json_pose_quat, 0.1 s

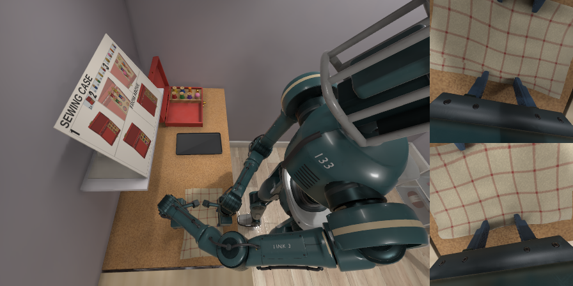R 330 50 20, 14 0 -99, 3 -100 0, 54. L 479 55 19, -25 0 -97, -2 100 0, 54. Base. Camera 419 292 949, -7 -58 -81, -100 3 7
{"right": {"position": [0.330, 0.050, 0.020], "rotation": [0.001, 0.997, 0.014, 0.070], "gripper": 0.054}, "left": {"position": [0.479, 0.055, 0.019], "rotation": [0.128, 0.011, -0.992, 0.000], "gripper": 0.054}, "base": [0.000, 0.000, 0.000]}

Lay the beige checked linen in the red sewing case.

{"right": {"position": [0.330, 0.050, 0.019]}, "left": {"position": [0.478, 0.055, 0.017]}}
